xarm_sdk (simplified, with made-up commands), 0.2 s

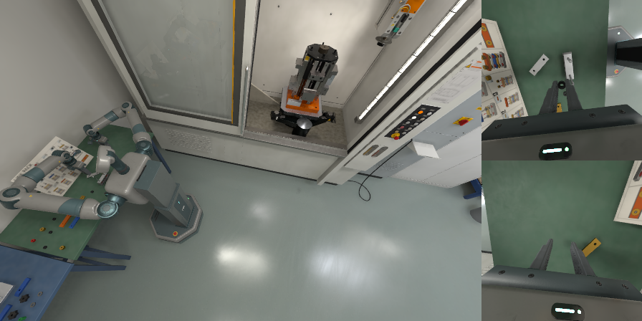R 580 -317 78, 0 0 -100, 100 -1 0, 46. L 533 -26 155, 0 0 -100, -100 1 0, 19. Base. Camera -731 395 1460, 5 -52 -85, -98 -18 5
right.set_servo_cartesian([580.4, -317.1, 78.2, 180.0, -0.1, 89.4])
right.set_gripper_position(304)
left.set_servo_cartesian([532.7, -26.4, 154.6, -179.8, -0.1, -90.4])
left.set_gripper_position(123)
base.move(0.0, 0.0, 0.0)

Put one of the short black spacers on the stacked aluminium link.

right.set_servo_cartesian([580.6, -317.4, 78.0, 180.0, 0.0, 89.4])
left.set_servo_cartesian([507.0, -16.6, 148.8, -180.1, -0.2, -90.3])
left.set_gripper_position(71)
